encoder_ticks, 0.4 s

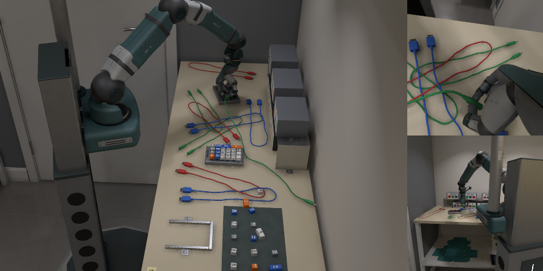R joints -24 46 84 60 -100, 543 179 75, 20 -56 -80, -54 62 -57, 1, tips 18 34 106, 19 54 108, 6 45 63. Torso joints 665. Base. Camera 18 -1475 1184, 19 78 -60, 97 -24 0
1771,2575,3004,2731,914,1,18,34,106,19,54,108,6,45,63,665,0,0,2048

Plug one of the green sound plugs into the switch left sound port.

1787,2521,3091,2568,1222,0,18,36,105,20,49,105,6,44,63,665,0,0,2048
